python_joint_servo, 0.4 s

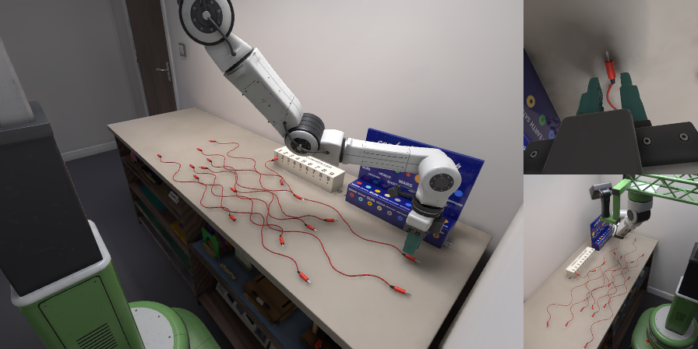R joints 33 35 33 60 -18 -90 25, 633 -462 44, 0 0 -100, -100 -7 0, 25. Torso joints 585. Base. Camera -31 -606 576, 57 66 -50, 76 -65 0
arm.servo_j([0.578, 0.616, 0.577, 1.042, -0.318, -1.579, 0.428])
arm.gripper.move(0.025)
torso.move(0.585)
base.move(0.000, 0.000, 0.000)

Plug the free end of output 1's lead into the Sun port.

arm.servo_j([0.563, 0.577, 0.566, 1.030, -0.324, -1.487, 0.453])
